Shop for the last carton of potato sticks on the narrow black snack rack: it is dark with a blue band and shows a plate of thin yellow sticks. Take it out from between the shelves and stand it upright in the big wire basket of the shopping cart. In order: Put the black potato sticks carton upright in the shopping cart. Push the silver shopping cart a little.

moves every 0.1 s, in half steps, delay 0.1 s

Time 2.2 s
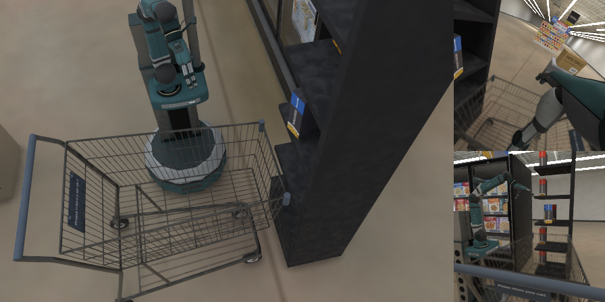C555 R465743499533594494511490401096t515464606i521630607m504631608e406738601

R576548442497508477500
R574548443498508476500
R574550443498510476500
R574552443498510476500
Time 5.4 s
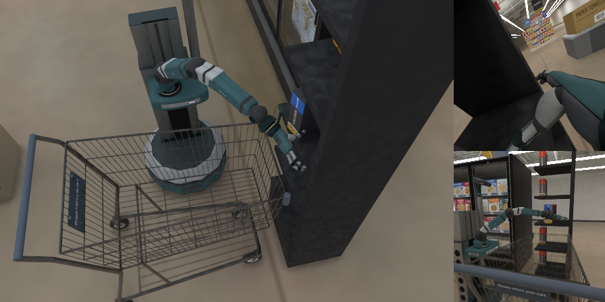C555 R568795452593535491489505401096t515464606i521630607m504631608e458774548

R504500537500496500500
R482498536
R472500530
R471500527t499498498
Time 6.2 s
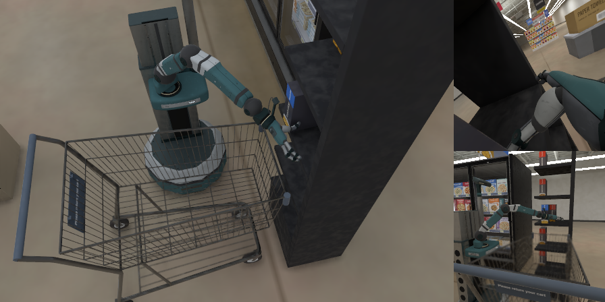C555 R560795463593535492490505401096t515464607i521630607m504631608e451761556

R476496470499506497500t498497497
R448496466498510495500t500500499
R422496479498512492500t501500500
R416494515495508488500
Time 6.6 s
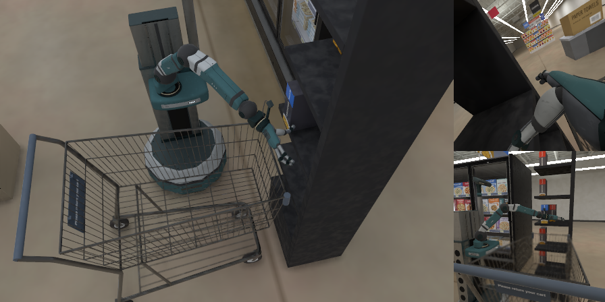C555 R550794457594531486484505401096t515463606i521630607m504631608e446758556

R429496549493504484500
R450496577493500480500
R470496593493494480500
R487498601495492481500
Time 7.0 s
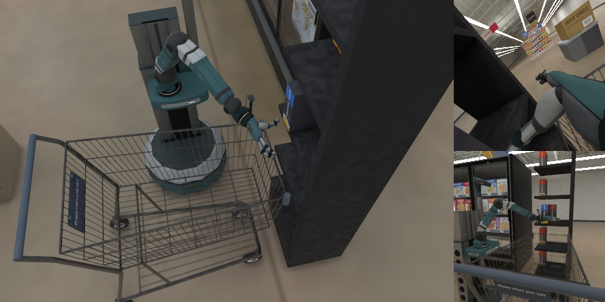C555 R538792471597517484484501401096t515463606i521630607m504631608e437748566

R496498597495490484500
R509500578497490489500
R519500556499490493500
R521502537500494496500
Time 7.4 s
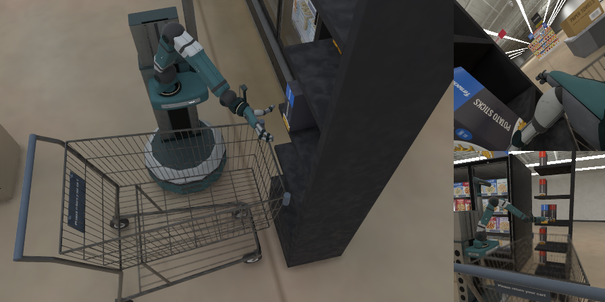C555 R539792489599507491491501400096t515463606i521630607m504631608e434745573

R515500522499496497500
R507498511
R504500505
hold
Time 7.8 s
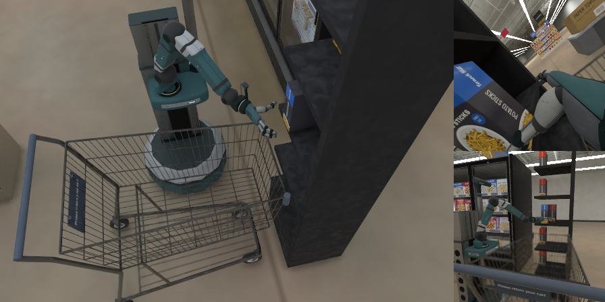C555 R540792491599507492492500400096t515463606i521630607m504631608e434745573

R501500503500500500500
hold
R500492500e500492500
R500480500e500480500
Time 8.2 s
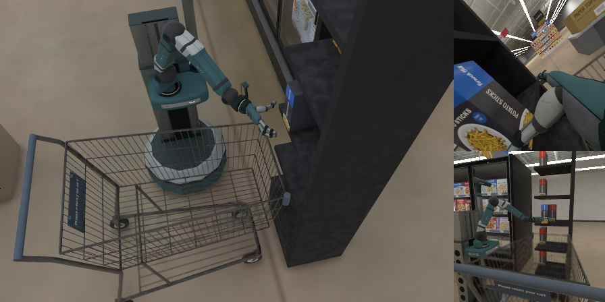C555 R541791491599507492492500400096t515463606i521630607m504631608e434745573

R498466499e500466500
R498454499e499458502
R500446500e496454502
R500450500e499456502
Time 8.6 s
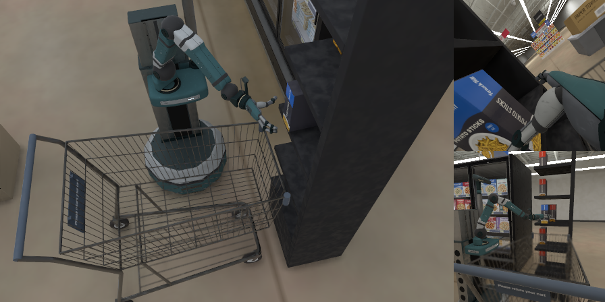C555 R540780491599507492492500400096t515463606i521630607m504631608e434736574

R500454500e500458500
R500458500e500458500
R500460500e501458498
R500460500e501458498
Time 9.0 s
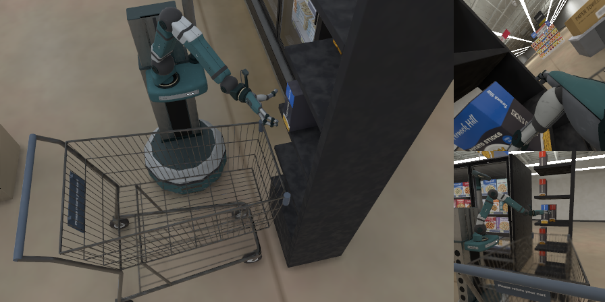C555 R540772491599507492492500400096t515463606i521630607m504631608e433727574

R500460500e500458500
R500458500e500458500
R500458500e500458500
R500462500e501460498
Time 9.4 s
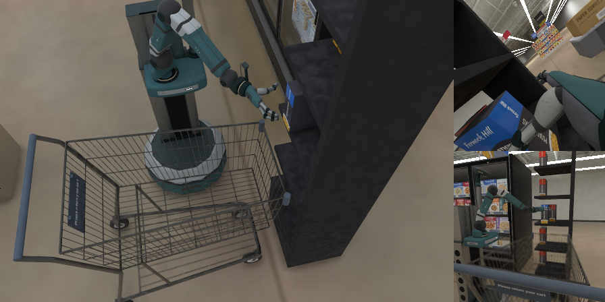C555 R541763491599507492492500400096t515463606i521630607m504631608e434717574

R500476500e505466496
R500490500e504482498
hold
hold
